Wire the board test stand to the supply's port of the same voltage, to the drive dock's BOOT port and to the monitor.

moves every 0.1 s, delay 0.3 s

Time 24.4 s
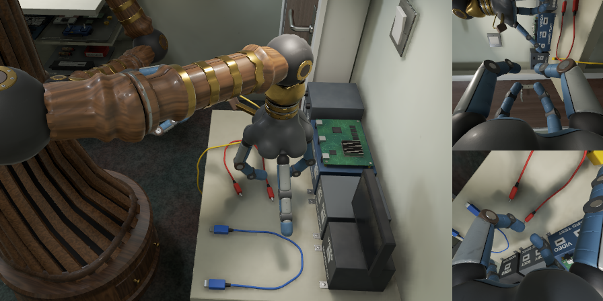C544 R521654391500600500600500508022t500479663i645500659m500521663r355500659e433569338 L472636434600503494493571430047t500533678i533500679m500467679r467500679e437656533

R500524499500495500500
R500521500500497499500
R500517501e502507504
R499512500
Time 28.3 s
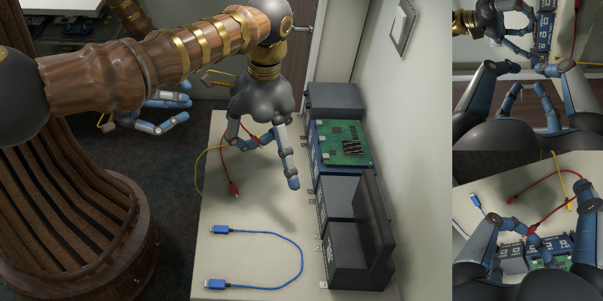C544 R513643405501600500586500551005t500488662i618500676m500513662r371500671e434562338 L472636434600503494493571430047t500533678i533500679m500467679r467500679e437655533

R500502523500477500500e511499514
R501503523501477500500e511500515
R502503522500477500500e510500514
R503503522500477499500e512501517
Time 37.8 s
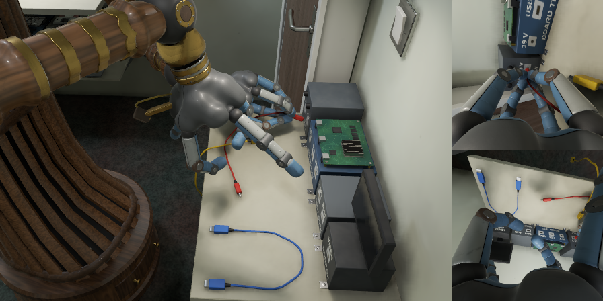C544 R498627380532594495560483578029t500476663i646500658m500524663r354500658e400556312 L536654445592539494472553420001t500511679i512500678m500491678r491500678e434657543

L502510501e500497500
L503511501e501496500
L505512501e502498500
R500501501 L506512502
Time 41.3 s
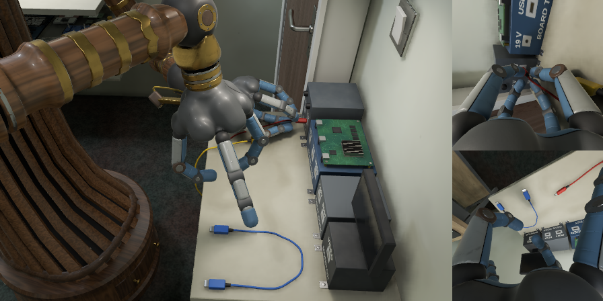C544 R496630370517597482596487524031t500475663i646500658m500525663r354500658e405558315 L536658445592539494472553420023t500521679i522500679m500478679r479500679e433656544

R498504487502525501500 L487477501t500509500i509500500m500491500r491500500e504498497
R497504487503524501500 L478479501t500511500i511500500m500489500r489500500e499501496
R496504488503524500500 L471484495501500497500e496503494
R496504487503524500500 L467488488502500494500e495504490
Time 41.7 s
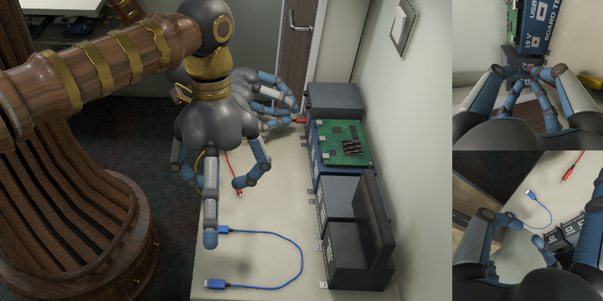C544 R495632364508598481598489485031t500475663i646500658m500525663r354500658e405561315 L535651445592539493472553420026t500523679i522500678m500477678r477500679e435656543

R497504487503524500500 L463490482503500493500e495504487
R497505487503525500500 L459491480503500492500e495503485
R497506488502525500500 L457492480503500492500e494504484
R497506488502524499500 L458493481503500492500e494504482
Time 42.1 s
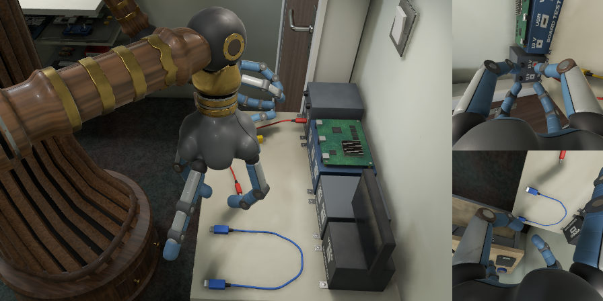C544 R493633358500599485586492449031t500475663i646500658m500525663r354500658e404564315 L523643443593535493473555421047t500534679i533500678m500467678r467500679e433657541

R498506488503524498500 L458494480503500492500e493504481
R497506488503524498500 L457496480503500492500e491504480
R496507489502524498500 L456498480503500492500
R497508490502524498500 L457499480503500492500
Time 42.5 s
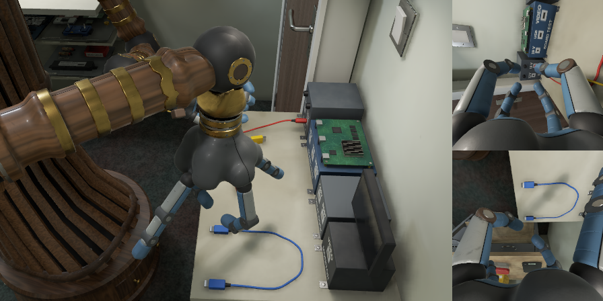C544 R492636352496599490560494420031t500475663i646500658m500525663r354500658e401568314 L505638434597525494480561424048t500534679i533500679m500466678r466500679e430659535

R497508490502525498500 L457500480503500492500
R497508490502525497500e491510498 L459501481503501492500
R497510491501524497500e490510498 L468502486503501494500e478505487
R497513491501523497500e490512499 L480501492502500496500e471507491
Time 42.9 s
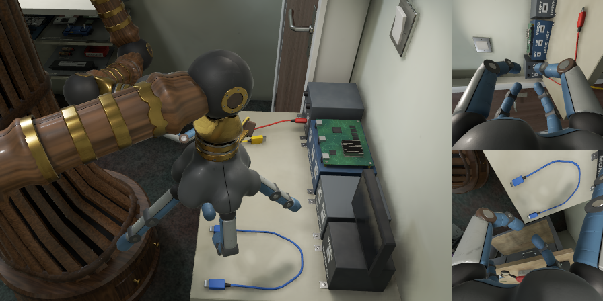C544 R491639347496600496525497403031t500475663i646500658m500525663r354500658e396574312 L486636424599513495487567427048t500534679i533500679m500466678r466500679e425661526

R497523491501516498500e491516500 L490501497e480505496
R497532489500509499500e492518502 L497501500e494501499
R498527493e495514502
R499515499e498507501
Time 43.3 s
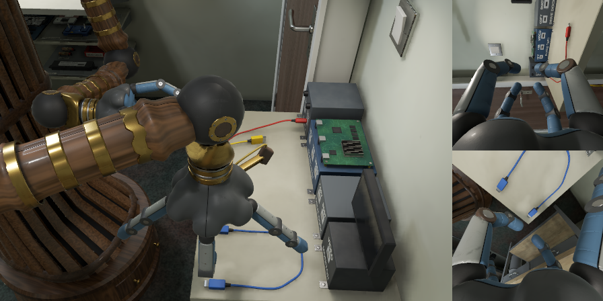C544 R490643342499600500487499401031t500475663i646500658m500525663r354500658e391579311 L471636418600504495493571430048t500534679i533500679m500466678r466500679e414663520

R499506501
hold
hold
hold
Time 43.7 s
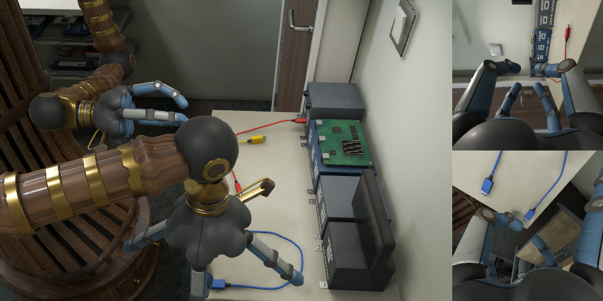C544 R489654338500600500479500402031t500475663i646500658m500525663r354500658e388585312 L471636417600504495493571430048t500534679i533500679m500466678r466500679e413664520

hold
hold
R500499502
R500499502500501500500 L500500502
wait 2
L499501502
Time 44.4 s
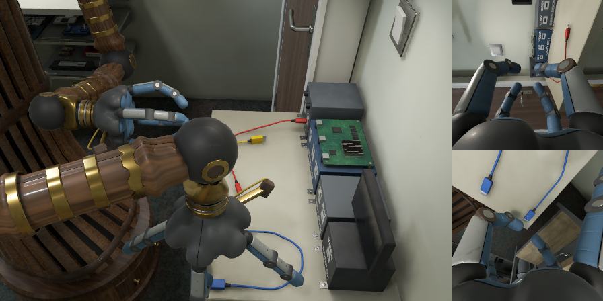C544 R489654338500600500479500402031t500475663i646500658m500525663r354500658e389586312 L471636417600504495493571430048t500534679i533500679m500466678r466500679e413664520

R499501501
R500508501
R501516501
R501521501
R501523501500499499500e501509504
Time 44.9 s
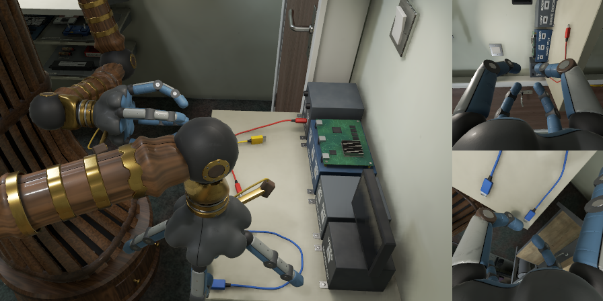C544 R489655338500600500478500402031t500475663i646500658m500525663r354500658e389586312 L471636417600504494493571430048t500534679i533500679m500466678r466500679e413664520

R500521502e501507503
R499517501 L499501502500500499500
R499513501
R499509501
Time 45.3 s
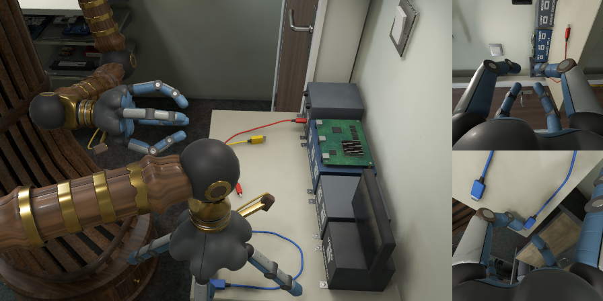C544 R490664339500600500479500402031t500475663i646500658m500525663r354500658e389590314 L471636417600504494493571430048t500534679i533500679m500466678r466500679e413664520

R499507501
R500505501t500503500m500497500
Rt500505500m500495500
hold
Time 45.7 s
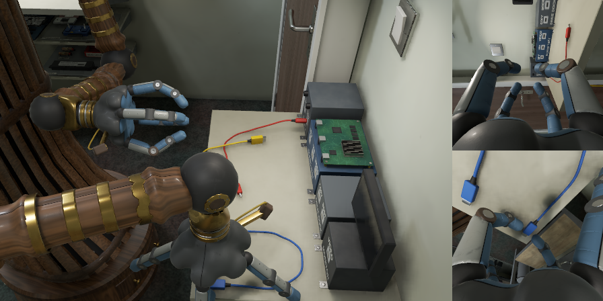C544 R490670339500600500479500402031t500475663i646500658m500525663r354500658e388593315 L471636417600503494494571430048t500534679i533500679m500466678r466500679e414664520

Rt500504500m500496500
Rt500504501m500496501
Rt500504501m500496501
Rt500504501m500496501
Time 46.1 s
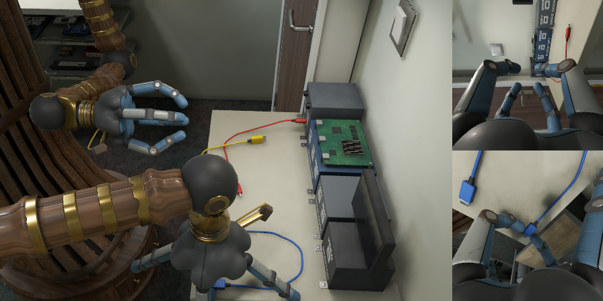C544 R490670338500600500479500402021t500480662i646500658m500520662r354500658e388594315 L471636417600503494494571430048t500534679i533500679m500466678r466500679e413664520

Rt500501499m500497498
R499502501t500506495i497500503m500490492r504500504
Rt500510491i493500506m500484486r507500506 L500500501
Rt500511491i491500508m500483486r508500506
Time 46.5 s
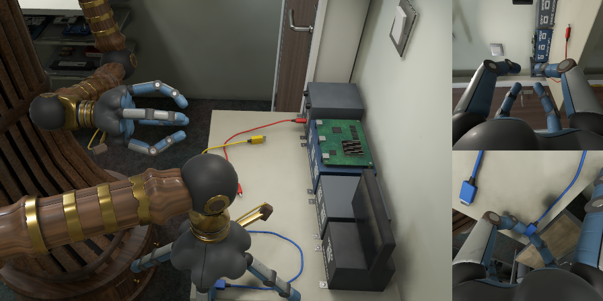C544 R490670339501600500479500402013t500484663i646500658m500517663r354500658e388593315 L471636417600503494494571430048t500534679i533500679m500466678r466500679e413664520

Ri492500506m501483488r508500506
Rt500510493i491500507r508500506
Ri491500506r508500505
Ri493500505r508500505
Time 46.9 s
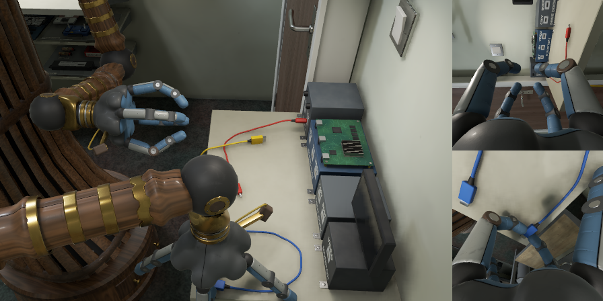C544 R490671339501600500479500402011t500485661i640500663m499516661r362500664e388594315 L471636417600503494494571430048t500534679i533500679m500466678r466500679e413664520

R498502501r508500505
Ri492500505r508500505
R499498502r509500505
R500493502
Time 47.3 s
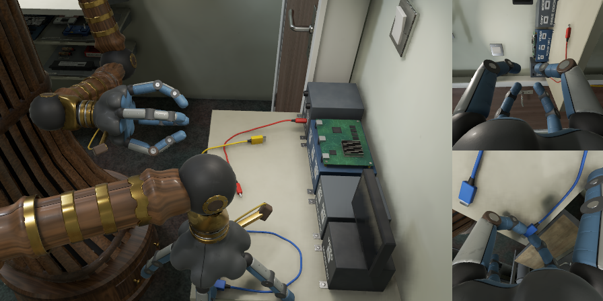C544 R490670338502600500479500402011t500485661i636500666m499515661r372500671e388594315 L471636417600503494494571430048t500534679i533500679m500466678r466500679e413664520

R504484503500500502500i492500505
R509476504500498502500i492500505r503500501e515483500
R513468506500486501500i492500504m502484488e518475499
R515463505500473500500e519472499
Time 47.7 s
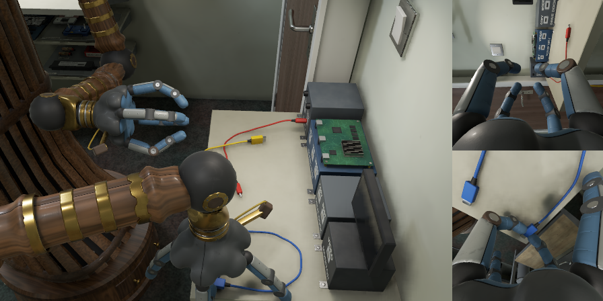C544 R490668339501600500479500402011t500485661i629500670m499515661r381500676e388593315 L471636417600503494494571430048t500534679i533500679m500466678r466500679e413664520

R515464506500464500500i496500502r501500500e518472500
R514466506500460500500i495500502e519474502
R514466506500459500500e518474503
R514467506500459500500e518475504 L499501502
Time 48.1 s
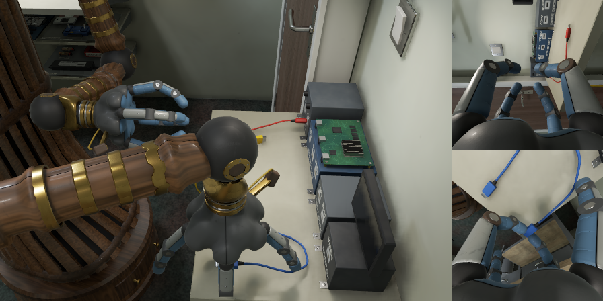C544 R497654340500600500508500400011t500485661i620500675m499515661r384500677e395584314 L471636417600503495494571430048t500534679i533500679m500466678r466500679e413664520

R514468509500458500500e518475505
R513469512500458500500e517478506
R513472518499459500500e518479508
R511477524499459500500e520482510
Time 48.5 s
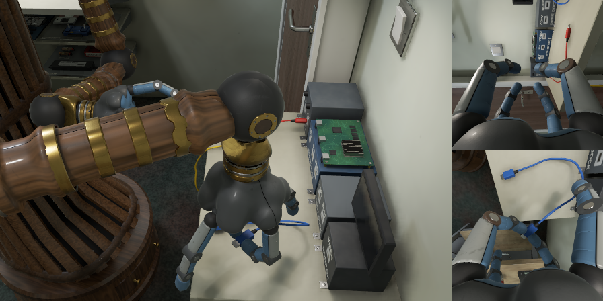C544 R503639343500600500566500425011t500485661i616500677m499515661r384500677e402572315 L471636417600503494494571430048t500534679i533500679m500466678r466500679e413663520

R509483530500459500500e519489511
R507490534500459500500e517494511
R504496536500459500500e517494511
R502500538500459500500m503484488
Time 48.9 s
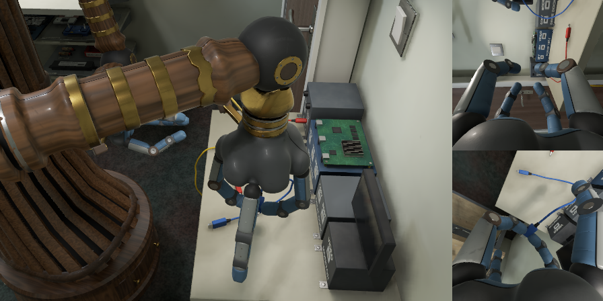C544 R509627351500600500598500480011t500485661i616500677m499515661r384500677e409563318 L471636417600503495494571430048t500534679i533500679m500466678r466500679e413664520

R502502537500459500500
R501504538500458500500e517499513
R501506537500458500500e516500513
R500506537500459500500e517501514
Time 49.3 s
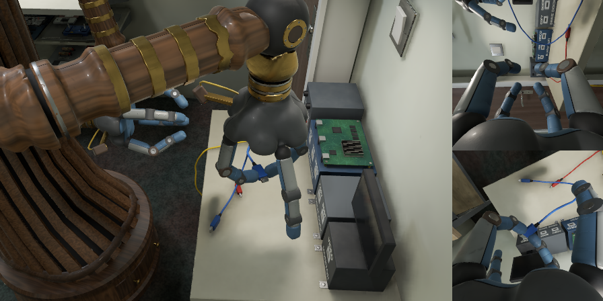C544 R511625367500600500590500543011t500485661i616500677m499515661r384500677e416561322 L471636417600503495494571430048t500534679i533500679m500466678r466500679e413664520

R500508537500459500500e516502514
R501510537500461500500e517505516
R501516542500470500500e519508519
R501523547500481500500e521512523
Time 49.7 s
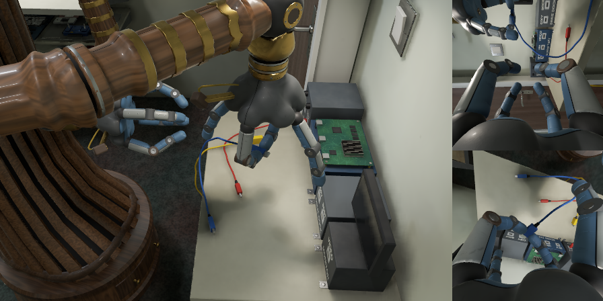C544 R512628383500600500546500589011t500485661i616500677m499515661r384500677e423561327 L471636417600503495494571430048t500534679i533500679m500466678r466500679e413664520

R502529551500491500500e523516527
R502532550e522517528
R501524535e515512520
R499512517500500499500
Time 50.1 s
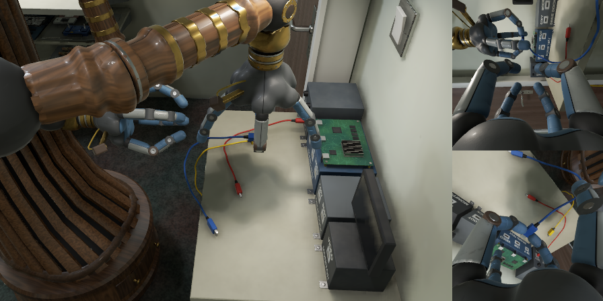C544 R513636402500600500507500600011t500485661i616500677m499515661r384500677e431564335 L471636417600503495494571430048t500534679i533500679m500466678r466500679e413663520

R499505506
hold
R499500500501500500500
hold
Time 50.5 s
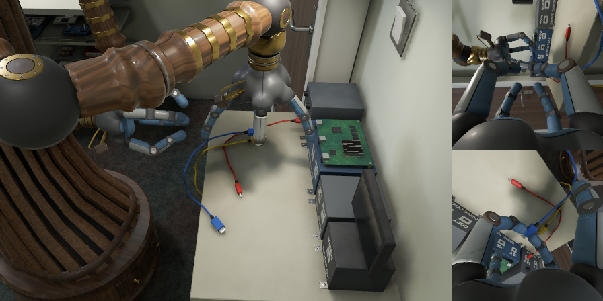C544 R514645415500600499506501600011t500485661i616500677m499515661r384500677e438570344 L471636417600503494494571430048t500534679i533500679m500466678r466500679e413664520

L501500501
L510500501
Rt499511492m504484488 L519501500501500500500
L527501500
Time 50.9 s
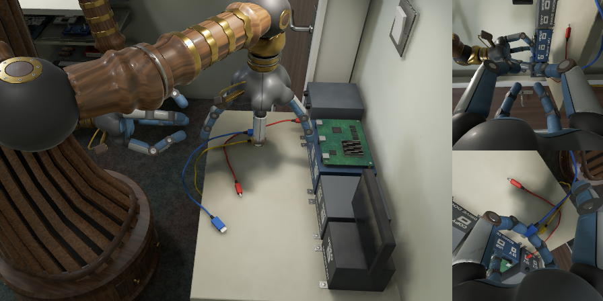C544 R514645415500600500506500600011t500485661i616500677m499515661r384500677e438570344 L471636417600503494494571430048t500534679i533500679m500466678r466500679e413664520

L531500500502500500500
L533500500
L533500500t500498500i498500500m500502500r503500500
L533500500500500500500t500492500i492500500m500507500r509500500
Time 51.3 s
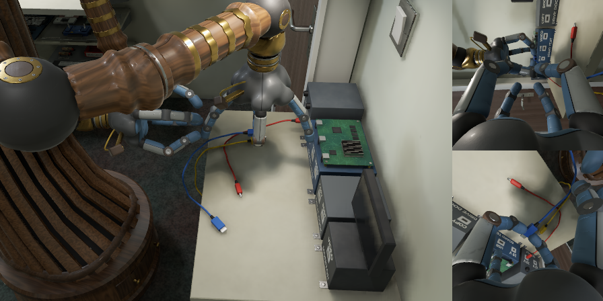C544 R514645415500600500506500600011t500485661i616500677m500515661r384500677e438570344 L481636417600503495494572431048t500534679i533500679m500466678r466500679e415663520

L532502499t500494500i495500500m500505500r505500499e520493500
L527510500t500497499i495500498m500505498r506500498e516494503
L520518500t500499500i498500500m500501500r502500500e508497504
R499500501 L510518501t500496501i497500501m500503501r503500501e503499503
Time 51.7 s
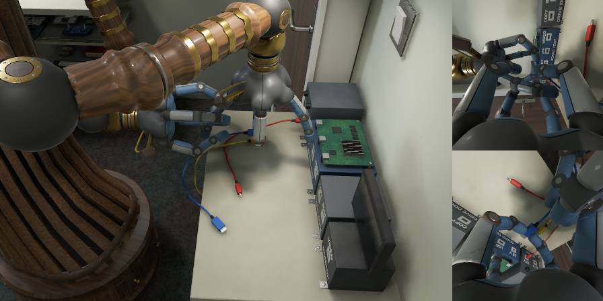C544 R514645415500600500506500600011t500485661i616500677m500515661r384500677e438570344 L496636416600503496495573432039t500529679i529500679m500470679r471500679e421662520

L503514501r503500501
L501508501t500495500i495500500m500504500r505500500
L501502501t500494500i494500500m500506500r506500500
Lt500494500i494500500r506500500
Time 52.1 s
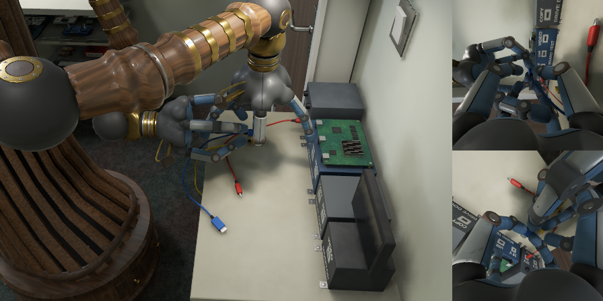C544 R514645415500600500506500600011t500485661i616500677m500515661r384500677e438570344 L504643416600503495495573432032t500525679i526500679m500473679r475500679e425660521

Lt500494500i494500500m500505500r506500500
Lt500494500i494500500m500506500r506500500
Lt500494500i494500500m500506500r506500500
Lt500494499i494500499m500506499r506500499
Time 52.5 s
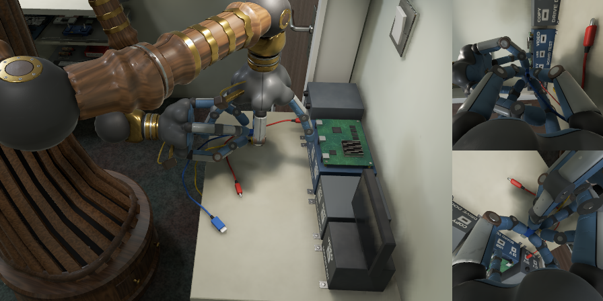C544 R514645415500600500506500600011t500485661i616500677m500515661r384500677e438570344 L505644416600503495494573432020t500518679i520500679m500479679r481500679e425660521

L500500501t500499499i493500499m500506499r507500499
Li494500499m500506499r506500499
Li499500499m500505500r507500500
Lm500506499r503500499
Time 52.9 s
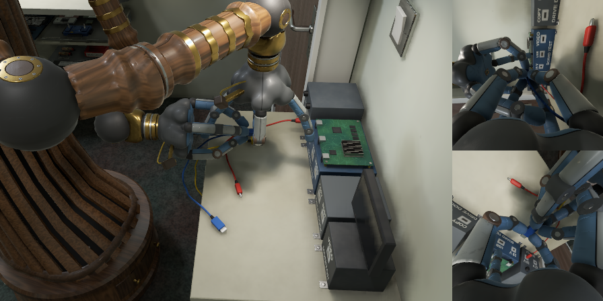C544 R514645415500600500506500600011t500485661i616500677m500516661r384500677e438570344 L504644416600504495494573432007t500512680i513500679m500485679r487500679e425660521

Lm500507499r502500498
Lm499509501
Lm499509500
Lt500497498i496499498m499508496r505499497
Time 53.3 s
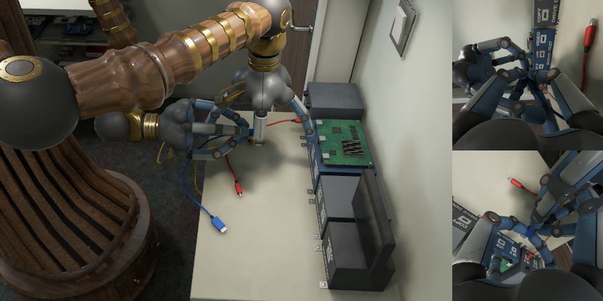C544 R514645415500600500506500600011t500485661i616500677m500516661r384500677e438570344 L505644416600504495494573432006t500514679i513501680m501488680r490501681e425660521

L501501501t500493496i491500495m500510491r511499494
Lt500489494i486500492m500516487r516499491
Lt500489494i486500492m500517488r516499491
Lt500494496i492500495m499510492r509500494
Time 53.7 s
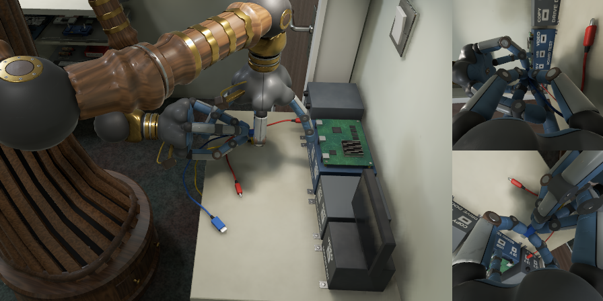C544 R514645415500600500506500600011t500485661i616500677m500515661r384500677e438570344 L504643416600503495494573432002t500514679i512500679m500493682r490501679e425660521

L499500501t500503499i503500499m499496497r496500499
L497500501t500509500i511500501m499487499r487500500
L494500501t500509501i512500501m500485500r486500501
L493500501
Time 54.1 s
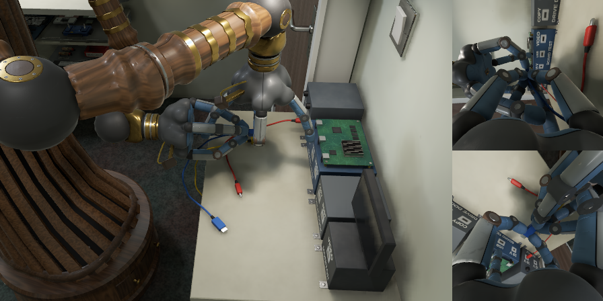C544 R514645415500600500506500600011t500485661i616500677m500515661r384500677e438570344 L505644416600503495494573432001t500513678i511500678m500492679r491500678e425660521

L493501501i504500501m500495501r495500501
L495501501r499500500
hold
Lt500499500
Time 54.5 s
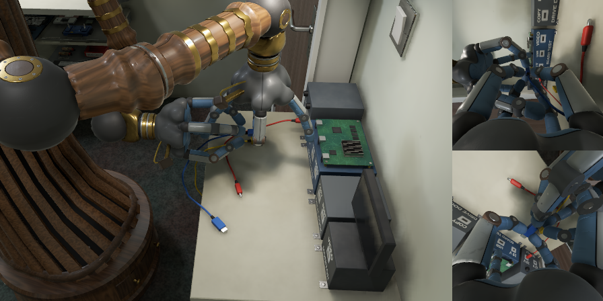C544 R514645415500600500506500600011t500485661i616500677m500516661r384500677e438570344 L502643416600504495494573432025t500523679i522500678m500478678r478500679e424661521

hold
L500500501
L502501500498499499500
L504502500497498499500
L503501500498498499500
L503501500498498499500t500497500i497500500m500503500r502500500
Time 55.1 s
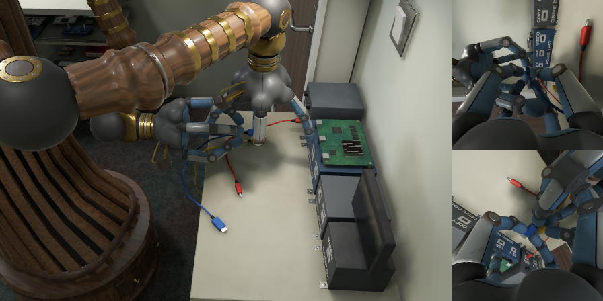C544 R514645415500600500506500600011t500485661i616500677m501516661r384500677e438570344 L502643416600503496495572431024t500522679i523500679m500478679r478500679e423661521

L502501500t500495500i495500500m500505500r504500500
L501501501t500495500i495500500m500505500r505500500
L500501501t500495500i494500500m500506500r505500500
Lt500495500i494500500m500506500r505500500
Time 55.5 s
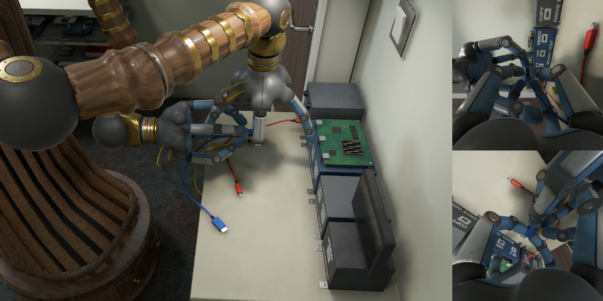C544 R514645415500600500506500600011t500485661i616500677m501516661r384500677e438570344 L504644415600502499498570429021t500520679i522500679m500479679r479500679e425660519

Lt500494500i494500500m500506500r505500500
L500500501t500494500i494500500m500506500r505500500
Li494500499m500506499r505500499
Lt500500499m500508500r506500499
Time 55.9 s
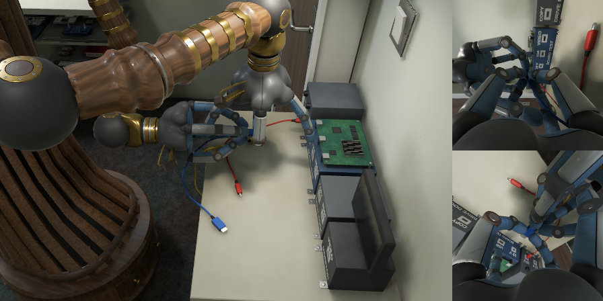C544 R514645415500600500506500600011t500485661i616500677m501516661r384500677e438570344 L504644415600502499498570429008t500514679i515500680m500486680r484500679e425660519

Li498501498m500503498r507500499
Lm500502498r507500499
Li499500499r509499500
Lt500497499i496500498m500505498r508499499
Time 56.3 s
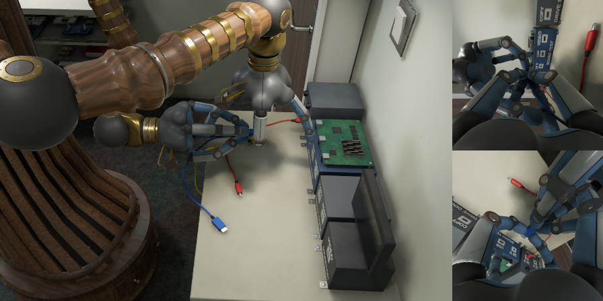C544 R514645415500600500506500600011t500485661i616500677m500516661r384500677e438570344 L504644415600502499498570429003t500512680i512500680m500490681r487501680e425660519

Lt500493497i490500495m500511495r510500493
Lt500490494i483500491m500517491r515500488
Lt500488493i481500489m500519489r517500487
hold
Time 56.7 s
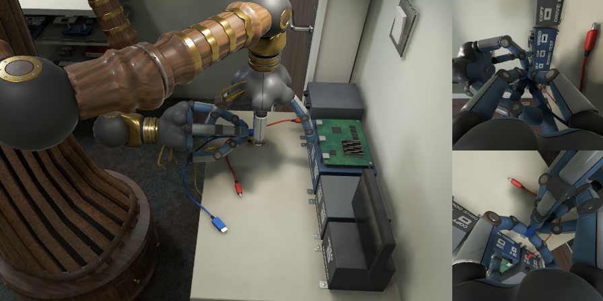C544 R514645415500600500506500600011t500485661i616500677m500516661r384500677e438570344 L504644415600502499498570429002t500512679i513500680m500490680r492500682e425660519

hold
Rt500508494m502487490
Rt500503498m501495497
Rt500499500m500501500
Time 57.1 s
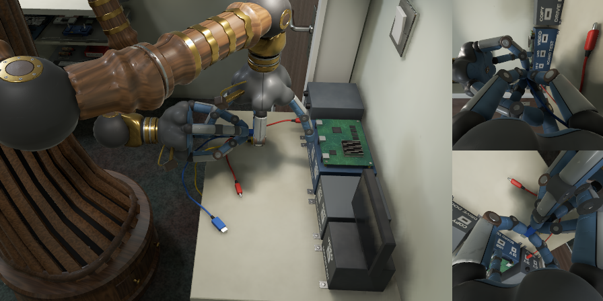C544 R514645415500600500506500600011t500485661i616500677m500516662r384500677e438570344 L504644415600502499498570429001t500511679i513500680m500491680r492500680e425660519

Rt500499500
Rt500498499m501502499
Rt500498499m501502499
Rt500494500i505500497m500506500r494500497
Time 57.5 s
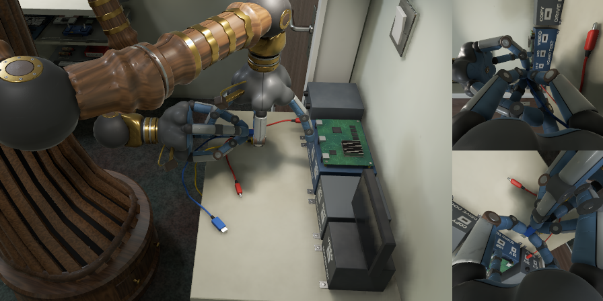C544 R514645415500600500506500600014t500483662i616500677m500517662r384500677e438570344 L504644415600502499498570429000t500511679i512500680m500491680r492500680e425660519

Rt500494501i516500491r483500491
Rt500496501i517500490m499504501r480500488
Ri520500487m500502501r481500487
Ri515500490r487500491
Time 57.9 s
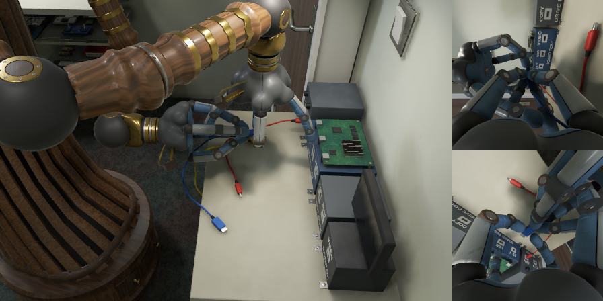C544 R514645415500600500506500600023t500478662i619500675m501521661r381500675e438570344 L505644415600502499498570429000t500511679i512500680m500491680r492500680e426660519

Ri511500492r492500494
R500500501i508500493r495500496
R503499501i506500495
R507496501i508500493
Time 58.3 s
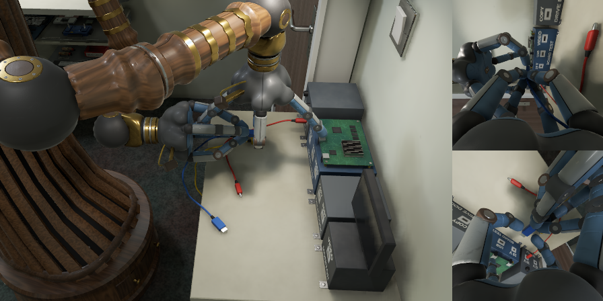C544 R514645415500600500506500600028t500476663i639500664m500523662r357500661e438570344 L504644415600502499498570429000t500511679i512500680m500491680r492500680e426660519

R508488500i507500494
R506480500i506500495
R501471501i501500499
R496465502i498500502e502479499
